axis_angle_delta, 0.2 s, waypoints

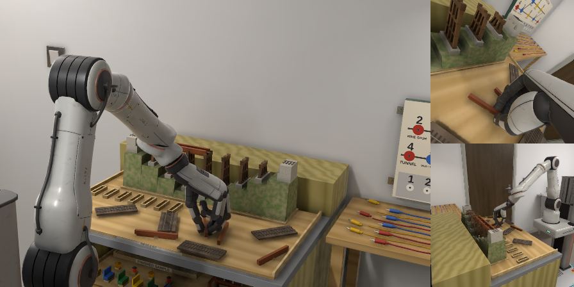R 594 -30 892, 0 0 -100, 53 -85 0, 3, tips 22 55 177, 34 79 178, 9 79 178, -14 57 89, -30 56 80. Base. Camera -714 -717 1597, 85 43 -30, 46 -89 3

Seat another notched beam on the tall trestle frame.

position: 0.0 0.0 0.8; rotation: 0.40 0.36 0.84 0.4; gripper: 0.0; thumb: 0.2 1.9 -0.7; index: -0.2 -0.9 -0.3; middle: 0.0 -1.0 -0.4; ring: 0.0 0.1 -0.7; little: 0.0 0.2 -0.5
base: 0.0 0.0 0.0
